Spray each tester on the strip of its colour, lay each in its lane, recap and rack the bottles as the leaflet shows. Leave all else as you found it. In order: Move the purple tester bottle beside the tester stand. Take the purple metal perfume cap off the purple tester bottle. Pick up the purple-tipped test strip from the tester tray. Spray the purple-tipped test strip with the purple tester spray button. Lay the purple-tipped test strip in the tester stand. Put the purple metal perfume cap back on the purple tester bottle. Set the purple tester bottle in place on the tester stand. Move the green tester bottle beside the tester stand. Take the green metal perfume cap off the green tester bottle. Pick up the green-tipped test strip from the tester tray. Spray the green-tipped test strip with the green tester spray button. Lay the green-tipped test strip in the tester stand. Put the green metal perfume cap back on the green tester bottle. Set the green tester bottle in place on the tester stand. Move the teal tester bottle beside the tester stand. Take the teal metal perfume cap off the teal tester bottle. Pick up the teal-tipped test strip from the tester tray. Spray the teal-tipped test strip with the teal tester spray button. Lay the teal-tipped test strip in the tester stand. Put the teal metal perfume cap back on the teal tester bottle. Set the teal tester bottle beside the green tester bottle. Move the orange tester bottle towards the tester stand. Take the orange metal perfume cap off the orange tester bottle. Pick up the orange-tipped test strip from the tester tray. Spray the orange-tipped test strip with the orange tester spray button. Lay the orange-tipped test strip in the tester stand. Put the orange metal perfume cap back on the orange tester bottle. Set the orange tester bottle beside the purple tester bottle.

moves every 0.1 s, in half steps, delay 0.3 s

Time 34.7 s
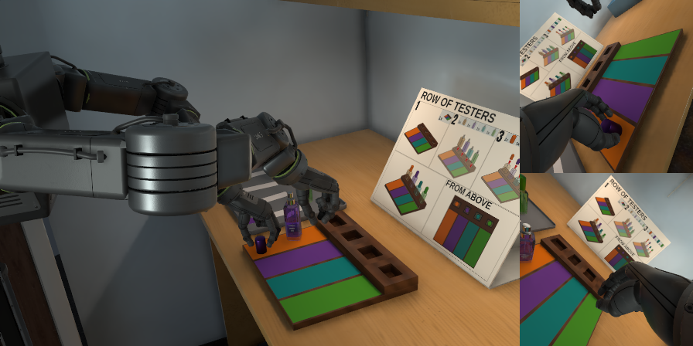C523 R515612457500600500591500540005t513531605i520548605m505548605r492534556l482533550e472549377 L485641490500600502401500511031t513482605i520439605m505439605r492466555l482467549e433576560

R471496613e528500602 L496466558499480499500t501490499i499506499m500504499r500500499l500500499
R468496628 L496486588499474499500t500498500i500502500m500501500r500500501l500501500e459478546
R466494632 L497498612497470500500t500494499i500503500m500503500r500500499l500500499
R468494628 L496502626499468501500t499504500i500499500m500500501r500500501l500500501
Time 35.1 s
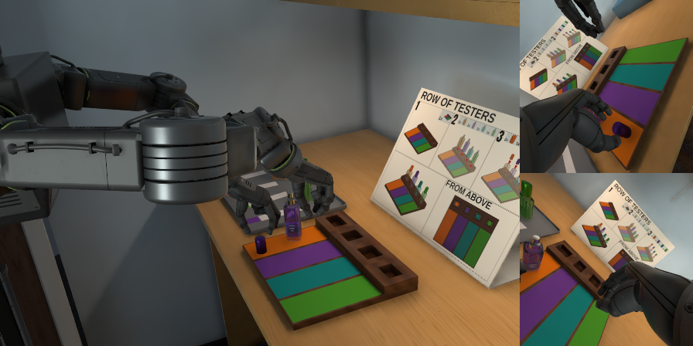C523 R513612468500600500591500540005t513531605i520548605m505548605r492534556l482533550e476549389 L485633493500600502400500506031t513482604i520439605m505438605r492466555l482467550e432572563

R468496619 L495504633499468501500i500499500
R473496598 L495504627500468500500t500504501
R480498570 L495504616500468500500e442484537
R487498542 L496512588500472500500e462488524
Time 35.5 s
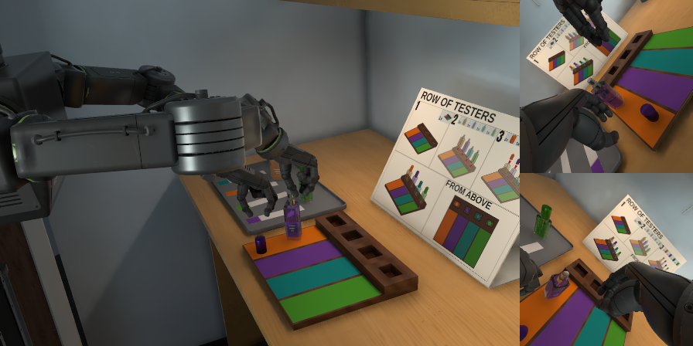C523 R508611490500600500591500540005t513531605i520548605m505548605r492534556l482533550e479550409 L485632512500600501401500489026t513479604i520441605m505441605r492466555l482467550e421569573

R494498520 L498522559500480500500
L499524534500488500500
hold
hold
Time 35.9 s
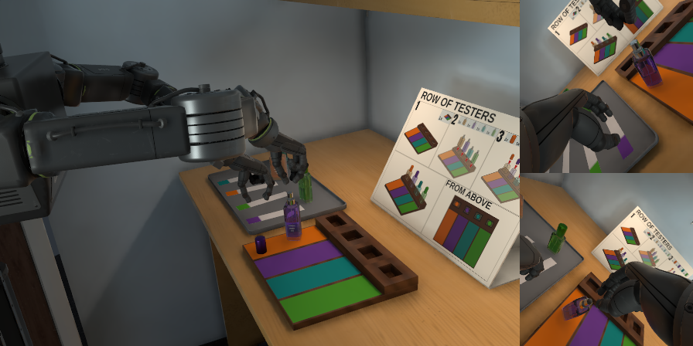C523 R505611502500600500591500540005t513531605i520548605m505548605r492534556l482533550e478552418 L484634531500600500404500472029t513482605i520440605m505440606r492466556l482467550e413567578

R497498497
hold
hold
hold
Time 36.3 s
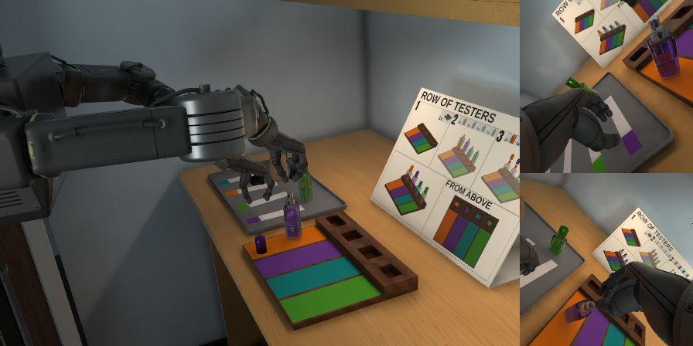C523 R505611503500600500591500540005t513531605i520548605m505548605r492534556l482533550e478552418 L484636534500600500405500468029t513482605i520440605m505440606r492466556l482467550e412567578

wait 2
Re500494506
R499498496 L499498496
hold
L499498496
R499498496
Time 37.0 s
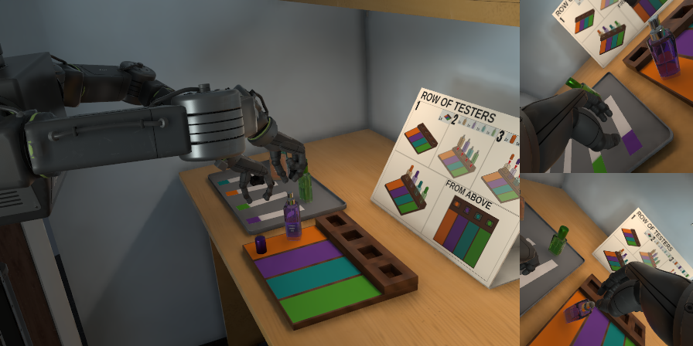C523 R505611503500600500591500540005t513531605i520548605m505548605r492534556l482533550e478551418 L484636534500600500405500468029t513482605i520440605m505440606r492466556l482467550e412567578

hold
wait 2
L499506499
L499514499
L497528497
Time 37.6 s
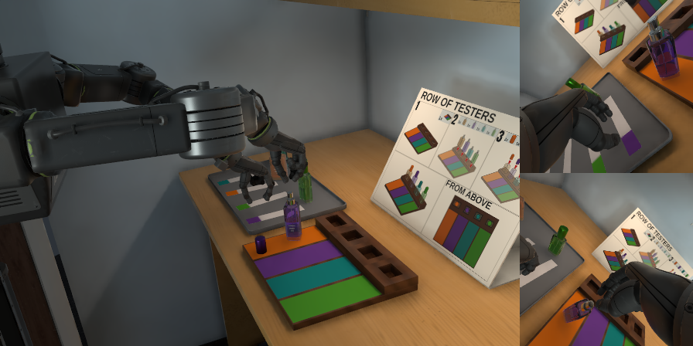C523 R505611503500600500591500540005t513531605i520548605m505548605r492534556l482533550e478551418 L484636534500600500405500468029t513482605i520440605m505440606r492466556l482467550e412567578

L497538497
L497546497
L499546499
L499538499
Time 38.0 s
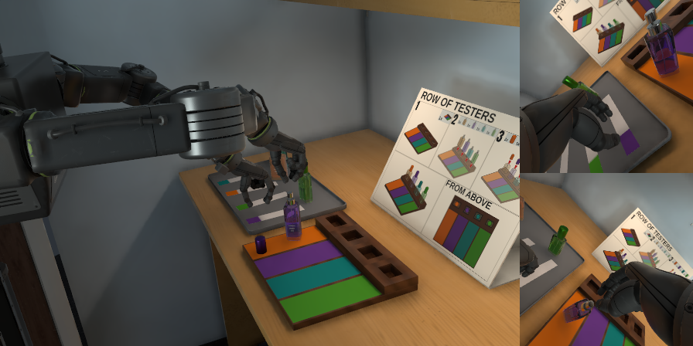C523 R505611502500600500591500540005t513531605i520548605m505548605r492534556l482533550e478551418 L484641534500600500405500468029t513482605i520440605m505440606r492466556l482467550e412569577

L500526497
L499514499
hold
hold
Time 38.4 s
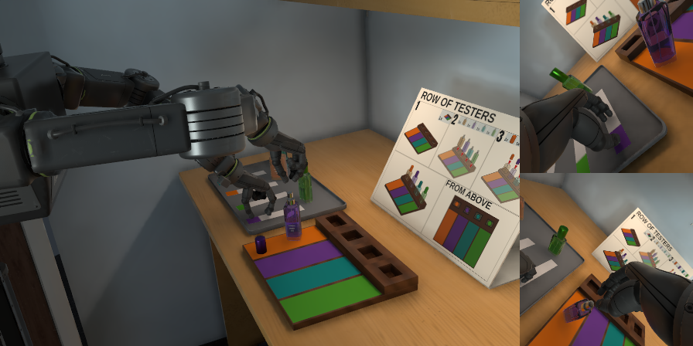C523 R505611503500600500591500540005t513531605i520548605m505548605r492534556l482533550e478551418 L484648534500600500405500468029t513482605i520440605m505440606r492466556l482467550e413573576

Lt500496500i500503500m500503500
L497504497t500494500i500505500m500505500
L499506499m500505500
L499506499t500494500i500505500m500505500
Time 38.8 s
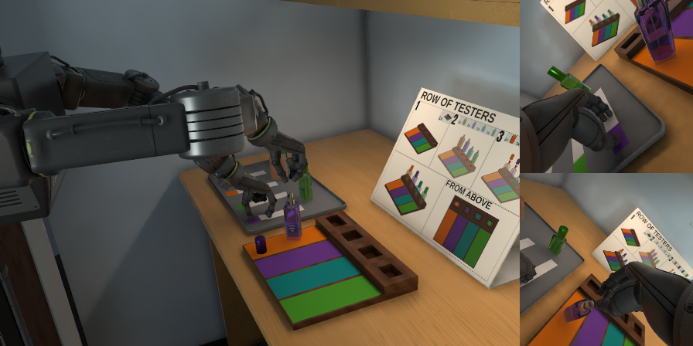C523 R505611502500600500591500540005t513531605i520548605m505548605r492534556l482533550e478551418 L484648534500600500405500468028t513481605i520441605m505441605r492466556l482467550e413573576

Lt500494500i500505500m500505500
Lt501493500i500505500m500505500
Lt501492499i500505500m500505500
Lt501490499i500505500m500505500
